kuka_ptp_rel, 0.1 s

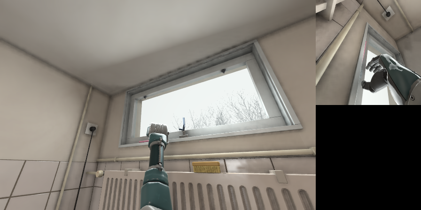R joints 131 32 0 28 -29 -44 -88, 472 -699 1913, 0 -99 11, 96 3 26, 38, tips 15 19 124, 21 72 125, 4 73 125, -13 74 122, -28 76 109. Torso joints 914. Camera 91 -65 1746, 48 -76 44, -85 -53 0

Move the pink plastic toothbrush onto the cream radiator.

PTP_REL {A1 0.09, A2 0.16, A3 0.04, A4 -0.34, A5 -0.05, A6 0.50, A7 0.39}
GRIP(36.0)
